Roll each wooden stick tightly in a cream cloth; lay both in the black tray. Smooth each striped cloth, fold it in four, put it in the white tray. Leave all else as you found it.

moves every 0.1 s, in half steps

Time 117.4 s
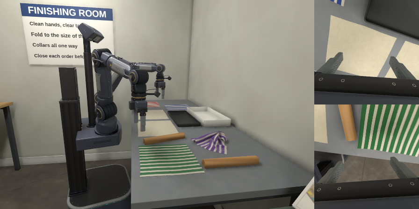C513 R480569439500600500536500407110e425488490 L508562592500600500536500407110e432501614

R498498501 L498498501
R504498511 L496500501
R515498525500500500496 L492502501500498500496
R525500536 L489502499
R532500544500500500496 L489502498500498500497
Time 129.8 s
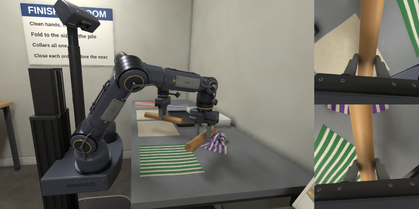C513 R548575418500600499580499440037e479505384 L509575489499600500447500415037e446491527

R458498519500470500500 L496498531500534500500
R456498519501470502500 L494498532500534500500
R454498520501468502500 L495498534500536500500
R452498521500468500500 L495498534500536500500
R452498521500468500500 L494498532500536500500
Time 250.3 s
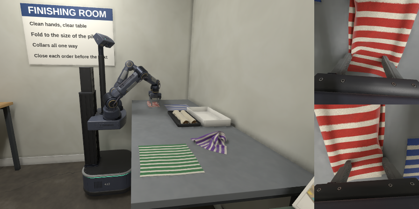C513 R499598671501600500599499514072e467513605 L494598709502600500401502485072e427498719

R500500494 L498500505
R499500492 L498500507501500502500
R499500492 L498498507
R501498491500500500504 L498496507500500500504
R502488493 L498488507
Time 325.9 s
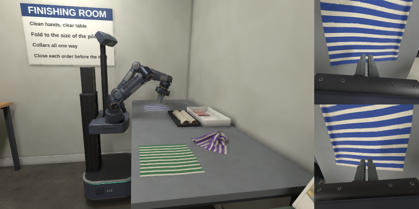C513 R510584636470595495594530514005e480514577 L506584670470595495406470486005e449502691

R535514505499500511500 L535512505499500511500
R531514504499500509500 L529514505499500509500
R527514504498500507500 L525516504500500506500
R522516503499500504500 L522516503499500504500
R520518502499500504500 L522516501499500504500
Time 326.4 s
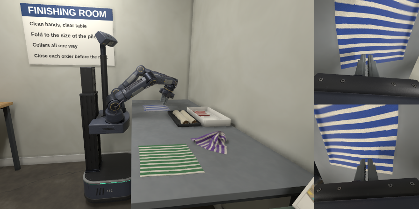C513 R519588638463593495592537514005e487523583 L514588671463593495408463486005e460511689

R518518502499500504500 L520516502499500504500
R515516501499500504500 L515516501499500504500
R511512502 L511514502
R509510501499500503500 L509510501501500502500
L504504501
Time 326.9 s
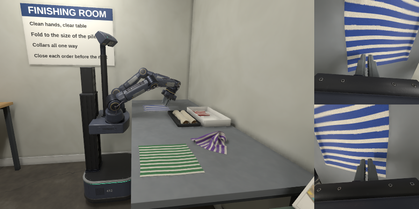C513 R522592638460591494590541513005e490530587 L518592672460591494410460486005e466517687

hold
R497498499
hold
hold
R482496498502500493504 L482496498500500494504
R465492495502500487509 L464494493502500487509
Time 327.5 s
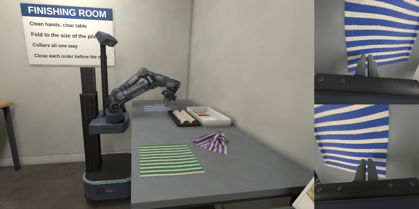C513 R522592638461592494591539513005e489528586 L517592672461592494409461486005e465515688

R449488492502500482500 L449488492502500482500
R441490488504500480514 L440490491503500478514
R435490488505500477500 L435490490503500478500
R433492489505500477508e455444454 L433490489504500480504
R431496490502500482500 L431496490502500480500
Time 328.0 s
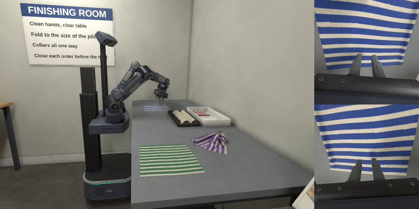C513 R505590636480598497597520514023e477510573 L501590670480598497403479485023e444499692

R428498488503500484503 L427500489502500482503
R420502489503500484500 L421500487503500484500
R415504487503500484503 L415502485503500484503
R417506486501500485500 L418506488501500485500
R426506487502500487500 L427508489501500489500
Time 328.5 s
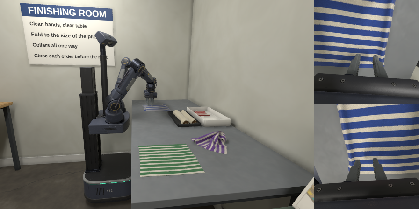C513 R484591633496600499599504514029e463499566 L479591666496600499401496485029e421491695

R444508492501500491500 L444510492501500491500
R460510495501500496500 L459510493502500493500
R473516496501500497500 L473514496
R478520497501500497500 L480518496501500497500
R484518497501500497500 L486518496
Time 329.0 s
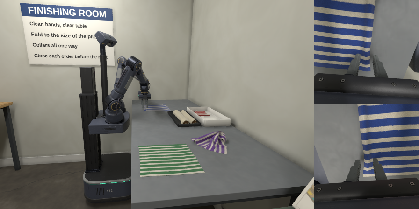C513 R474595631502600500599498514029e458496566 L469595665502600501401502485029e413490695

R489514498 L489514498499500498500
R495508498499500498500 L493508498
hold
hold
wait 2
R504498501 L504500501
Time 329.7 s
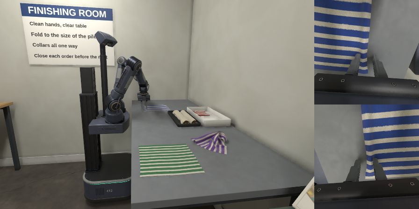C513 R473597631503600500599497514029e458496566 L468597665502600500401502485029e413490695

R509500501 L510500503
R508500499 L509500501500502500500
R504502499 L504500501
R500504500 L500504500
R500508500 L500508500
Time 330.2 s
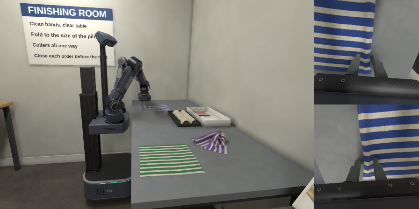C513 R474598631503600500599497514029e459496567 L470598665502600500401502486029e415490695

R500508500 L499508498
R497508499 L497508499
R497504499 L497504499
hold
hold
R500502500500500500495 L500502500500500500495
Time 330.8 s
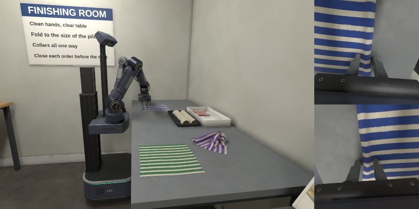C513 R475599631503600501599497514029e460496567 L470599665503600500401503486029e416490695

R502502499500500500490 L503502501502500499490
R504502499 L504502501
R506502500499500498485 L504502501499500498489
R504502501 L504502501499500498500
R502502499501500497496 L503502501501500497496
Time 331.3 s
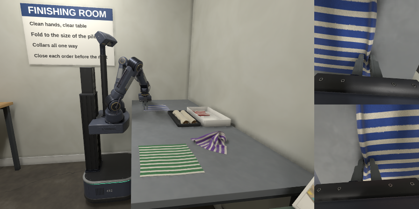C513 R476599632504600501599496514009e460497568 L471599665504600501401504486010e417490695

R504502499501500497500 L504502501
R504502499499500498497 L502502499499500498497
R504502499499500498500 L504502501
R502502499499500498495
R504502499 L504502501
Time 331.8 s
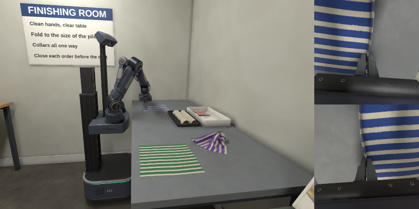C513 R477599632506600501599494514002e460497568 L472599665505600501401505486004e417490695

R504502499
R502502499 L502502499
hold
hold
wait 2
R499496498501500502507 L500496500500500500497
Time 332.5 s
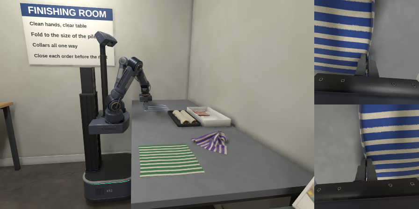C513 R478599632506600501599494514002e460497568 L473599666505600501401505486003e417490695

R502488499501500504500 L502488499501500502500
R504480499499500504500 L502480499499500504500
R504476499498500507500 L502474499500500506507
R504474501498500507500 L504474501500500506500
R507474502500500506500 L509476501500500506500
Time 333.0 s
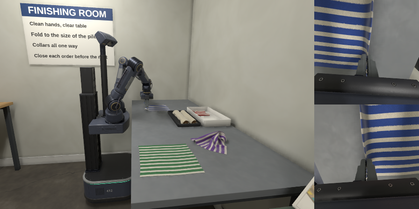C513 R479593632500600500599500515002e460497566 L474593666501600500401501486003e416490695

R513476502500500506500 L513476502498500507500
R520476502498500507500 L520474502498500507500
R527476504498500507500 L527474504499500509500
R528476503499500509500 L528476503499500509500
R526480502498500507500 L524480502500500506500
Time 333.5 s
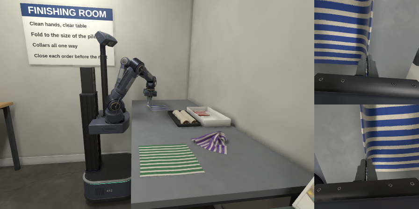C513 R486587633493600499599507514002e463498566 L481587667493600499401493486003e421491695

R520484502499500504500 L520484502499500504500
R509490501 L509490501
L503496501
R498498501500500500500
hold
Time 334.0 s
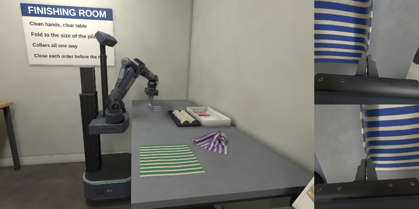C513 R488585633491600499599509514002e464499566 L483585667492600499401492486003e423491694

hold
hold
R508496499499500503500 L508496499501500502500
R517494501499500504500 L517492501500500506500
R526492502498500507500 L526490502499500509500
R531490504499500509500 L531490504499500509500
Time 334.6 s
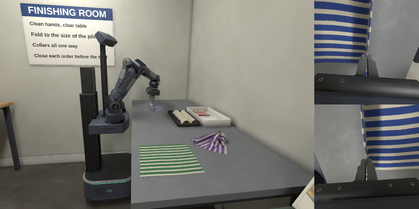C513 R492584634488599498598512514002e467501567 L487584667488599498402488486003e428493694

R535488505499500511500 L535490503499500509500
R535490503499500511500 L537490502499500509500
R537494502499500509500 L537492504499500509500
R537498504497500510500 L535498505499500511500
R538502506498500511500 L538502506498500511500
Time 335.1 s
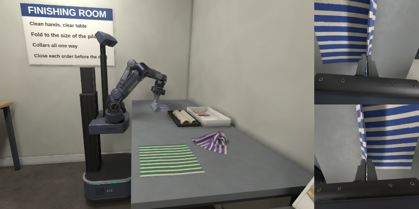C513 R502582635479598497597522514002e474507572 L497582669478598497403478486003e440497692

R540506505498500513500 L540506505498500511500e556528485
R540510505498500513500 L540510505498500513500
R538512506498500511500 L540510505500500513500
R534512505499500509500 L534512505499498509500
R529512505500500506500 L528512503498500507500
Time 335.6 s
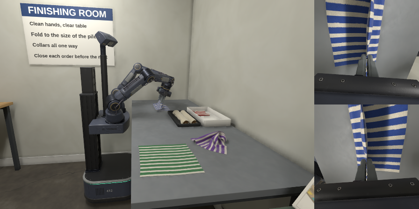C513 R513585637467594495593533514002e483518579 L508585670468594495407467486003e454505689

R526512502500500506500 L527514504498500507500
R524514502498500507500 L524516502500500506500
R522516503 L520516504499500504500
R518518502499500504500 L518516502499500504500
R515516501 L517516501499500504500
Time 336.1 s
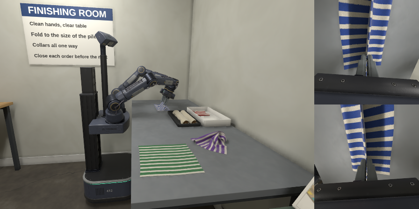C513 R519589638463593494592538513002e488526585 L514589671462593495408462487003e463513688

R515516501499500504500 L515516501
R511512501 L511512502501500502500
R507508502 L509508501501500502500
R504504501500500500500
hold
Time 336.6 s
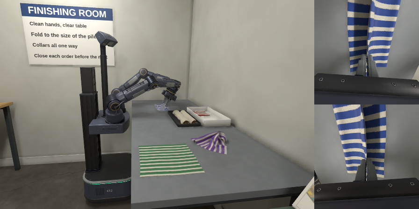C513 R523592638460591494590540513002e490531588 L518592672460591495410459487003e467517686

hold
hold
R499500498 L499502498
R500504500501500497500 L499504498499500498500
R502506499 L500506500499500496500
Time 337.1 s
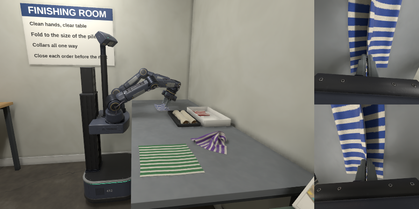C513 R523593638461592494591540513002e490531588 L518593672461592494409460487003e467517687

R502506499501500496500 L500506500501500496500
R502506499 L502506499
R502504499 L500504500501500497500
R502502499499500498500
hold
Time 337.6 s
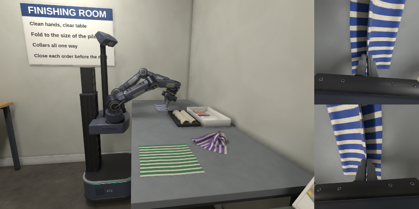C513 R524595638463593494592538513002e490531588 L519595672463593495408462487003e466517687

hold
R499500498501500497510 L501500497499500496510
R502502499502500493516 L504502499500500494516
R504502501503500490500 L504502501501500491500
R506500500502500489525 L506502500502500489525
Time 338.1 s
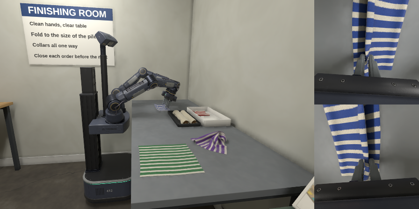C513 R525595639468595496594533514019e489529587 L520595672468595495406467487015e465516687

R508500499501500485500 L509500501504500486500
R509498501502500482511 L509498501502500482515
R509498501504500480500 L508498499502500480500
R509498501504500480506 L511496501503500478506
R508498499502500482500 L509496501504500480500
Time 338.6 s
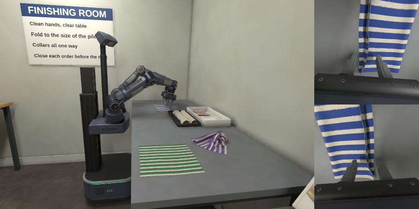C513 R528595639484599498598516515043e486523583 L523595672485599498402484486044e460511688

R506498500504500486500 L504498501501500485500
R502498499501500491500 L502498499
L500498500501500497500
R498498501
hold
hold
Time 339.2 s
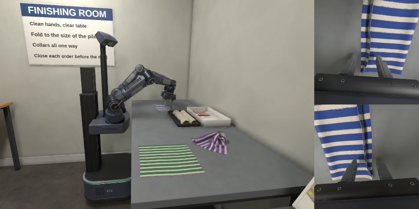C513 R529595639489599498598511515043e485521582 L524595673490599498402490486044e458509689

hold
R494492502501500497494 L496492493501500497494
R487484506502500493484 L492484488501500496484
R481482506501502491500e490482489 L487482487501500491500
R478488503501502489469 L482488489501500489472
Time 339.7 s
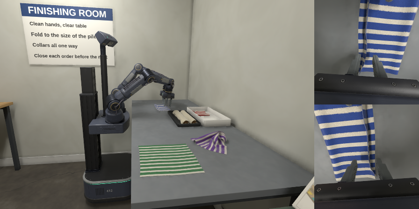C513 R526592640495600499599506514039e483518581 L522592671495600499401494486021e455506688

R474498498502500487500 L474498492502500487500
R467506496503500484479 L466506495503500484500
R473514494502500489500 L473514494502500489500
R484518497502500495500 L486518496500500494500
R495520498501500497500 L496520499
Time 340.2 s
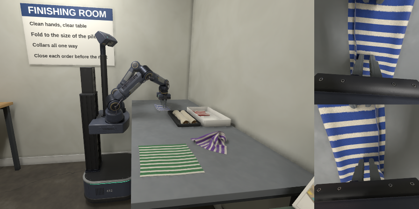C513 R521596640504600501599496514011e478511577 L516596669504600500401504486013e447501689

R497516499 L496516501
R497512499 L497510499
R499508498 L497506499
L497504499
R498502501 L498504501
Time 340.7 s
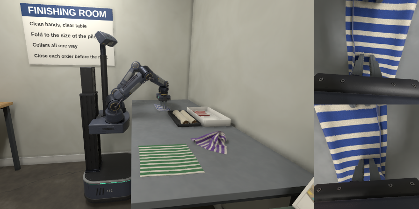C513 R520598640504600501599495514011e479512577 L516598669504600500401504486013e448501689

hold
hold
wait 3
R502502499499500503506 L502502499501500502505
R504502501498500507512 L504502501500500506511
R504502501 L506502500
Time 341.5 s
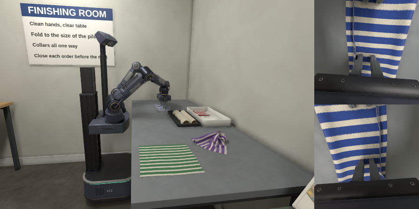C513 R521598640501600500599499514014e480513578 L517599670501600500401501486023e450502689

R506502500501500502518 L504502501501500502512
R504502499 L504500501
R504502501500500500506 L504500501500500500506
R506502500 L505502502
R506502500500500500506 L505502502500500500506
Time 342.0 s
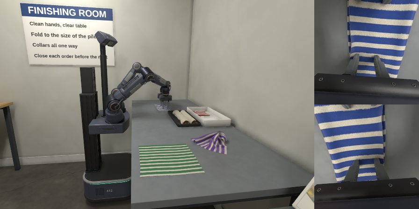C513 R523598640501600501599499514040e481515578 L519598670501600500401501486040e451503689

R506502500 L506500500
R506502500500500500506 L506502500500500500506
R506502500 L504502501
R504502501500500500506 L504500501500500500506
R504502501 L506502500
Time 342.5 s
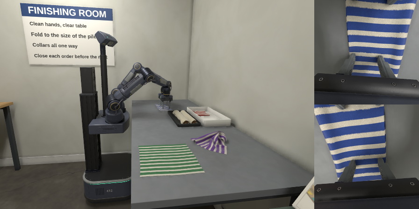C513 R525598640501600501599499514051e482516579 L520598670501600500401501486052e452504689

R504502501498500501506 L506502500500500500506
R506502500 L505500502
R506502500 L505502502
hold
hold
hold
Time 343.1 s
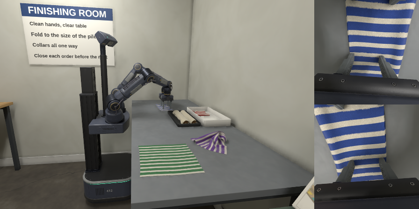C513 R526598641500600500599500514057e482517580 L522598670501600500401501486057e454505689

R499492498 L498490501501498502500
R499480496500500500497 L498478501501496502497
R499472496 L498472501500496500500
R496468495 L496470501500494500500
R495472491 L497476503500492500500
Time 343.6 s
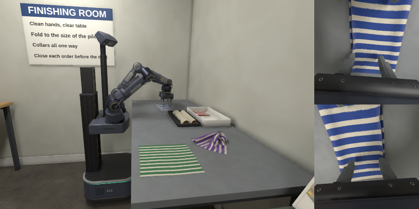C513 R526594640500600500599499514056e481515579 L522594671500600500401500483054e452503689

R495476485 L498482505500488500500
R493478473 L496486508500482500500
R489476461500500500496 L495488510500478500500
R485476450 L493488511500474500500
R483478443 L493490511500470500496
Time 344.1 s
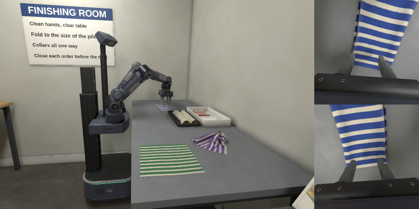C513 R524587631501600500599499514050e477509571 L521590673500600500406500465054e450502689

R480480441 L494490513500466500500
R480482435501500502497 L493492515500464500495
R478484436 L492492513500466500500
R479486438 L491494511500466500500
R479488439 L491496511500464500500
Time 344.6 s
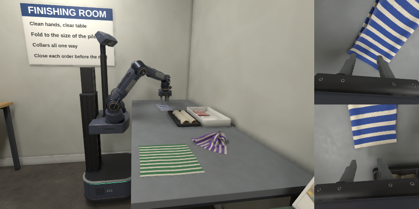C513 R519583615500600501599500514047e468503558 L519588677500600500423500437049e447500688

R479490444 L493498511500466500500
R480492448 L494498508500468500500
R479494450498500501497 L494498508500468500497
R477496451 L492500507500468500500
R476496449 L492502507500466500500
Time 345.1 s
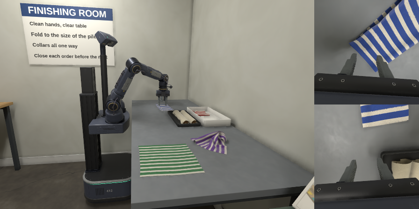C513 R513581600500600500599500514044e459498549 L518588679500600500446500416046e446499688

R476496447 L492502507500464500500
R476496449 L494502506500466500500
R476498453 L493504504497466499500
R477498457 L493504504497468499497
R481498462500500500497 L493504504498468501500
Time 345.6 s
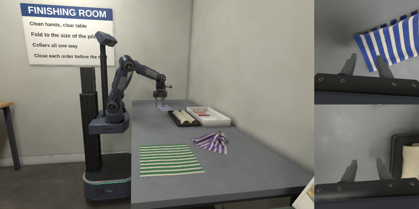C513 R507581587500600500599500514044e448495543 L516589681500600499477499403046e445498687

R484498465 L494506502500470500497
R487498473 L494510502500472500500
R489498480 L496512499498474501500
R492498482 L496518501498476501500
R492498484 L496524501498478501500
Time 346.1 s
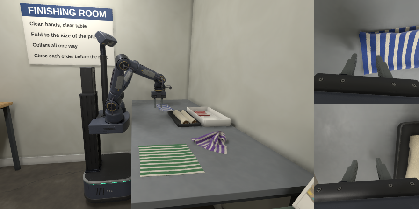C513 R504580580500600500599500514041e442493541 L516592681500600498503498400043e445498686

R494498487 L497524499498480501500
R495498491 L497520499499484498500
hold
L498502501500498500500
hold
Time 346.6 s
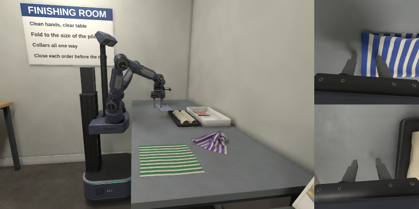C513 R503580578500600500599500514041e440493541 L515597681500600497514497401043e447499685

R499500498
hold
hold
hold
L495500498500496500497
L492502496500492500500
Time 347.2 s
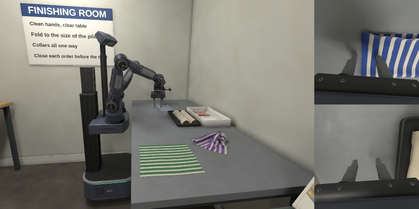C513 R503580577500600500599500514041e440493541 L515597681500600497516497401043e447499685

L494504496
L495506498500498500500
L496506499
L498504501
L500504500
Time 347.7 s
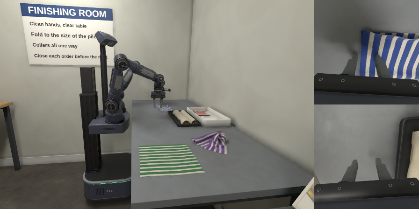C513 R503580577500600500599500514041e440493541 L514598681500600497518497402040e447499685

hold
L498502501
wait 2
L499502498500498500496
L499502496499498498492
L498502494
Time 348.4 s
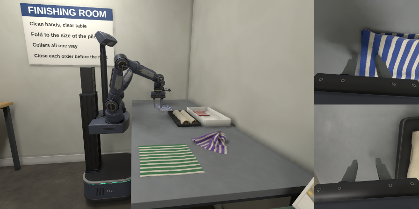C513 R503580577500600500599500514041e440493541 L515599680501600496519496402040e447499685

R498498501 L498502494498502501488
L498502494
L499502496498500501495
L498502494
L499502496500500500496
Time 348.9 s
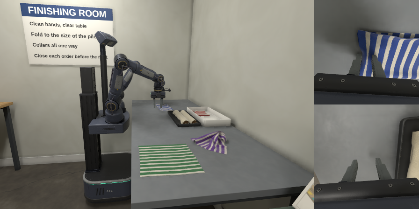C513 R503580577500600500599500514041e440493541 L515599679501600495518495402020e447499685

L498502494498500501500
L498502494498500501496
L498502494497500499500
L499502496497500499496
L499502496
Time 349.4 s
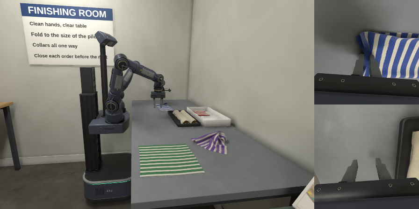C513 R503580577500600500599500514041e440493541 L515599678501600493519493402012e447499685

L498502494500500500497
hold
L498502494500500500497
L498502494
L498502494
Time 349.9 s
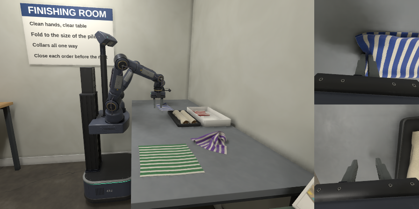C513 R503580577500600500599500514041e440493541 L515599676502600493519493402005e447499685

hold
hold
L497502499501500502508
hold
L497502499500500500500
